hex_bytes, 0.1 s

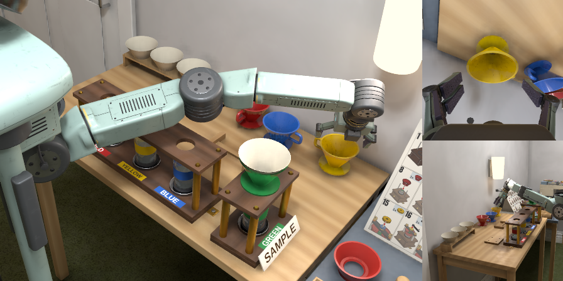R 390 799 1038, 6 85 53, -99 0 12, 112. Base. Camera 906, 4 62 78, 100 -6 0

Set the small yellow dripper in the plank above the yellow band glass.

81D7FF82B7E38017D211B800800800
